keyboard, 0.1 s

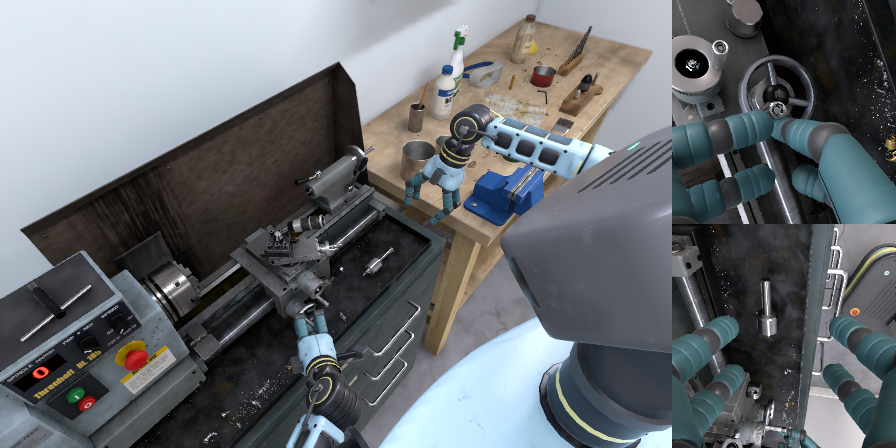R 189 665 663, -29 96 -6, 72 17 -67, 56, tips 19 -36 131, 19 36 131, -19 36 131, -19 -36 131. L -78 759 406, -27 50 82, 4 86 -51, 0, tips 1 -2 132, 19 -13 106, -19 -13 105, -19 13 106. Camera 857, -2 73 68, 100 3 0

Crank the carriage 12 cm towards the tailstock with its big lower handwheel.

R> x1 L> d3 r2 w4
